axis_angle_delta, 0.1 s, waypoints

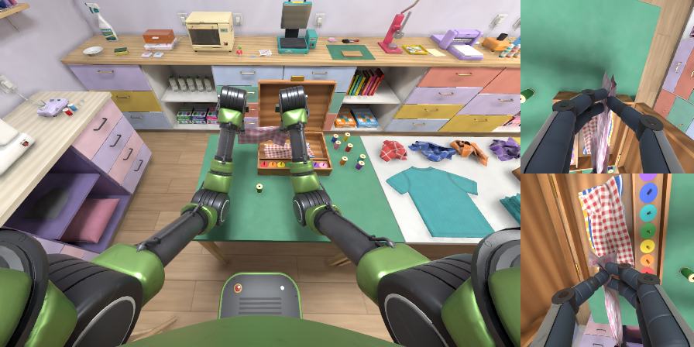R 724 -105 995, 17 0 -99, -98 6 -17, 0, tips 0 -5 145, 12 5 147, -12 4 146. L 725 86 994, 17 0 -99, 98 3 17, 0, tips 0 7 146, 12 -8 147, -12 -10 147. Base. Head 0 55. Camera 107 1 1532, 57 0 -82, 0 -100 0

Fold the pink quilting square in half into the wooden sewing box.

right position: 0.0 -0.1 0.0; rotation: 0.64 0.77 0.05 0.1; gripper: 0.0; thumb: 0.0 3.2 -2.2; index: 0.0 -2.6 -1.6; middle: 0.0 -2.5 -1.5
left position: 0.0 -0.1 0.0; rotation: 0.13 0.99 0.00 0.9; thumb: 0.0 -3.3 -2.4; index: 0.0 2.8 -1.6; middle: 0.0 2.7 -1.4
base: -0.1 -5.6 -0.1
head: -0.7 -1.0
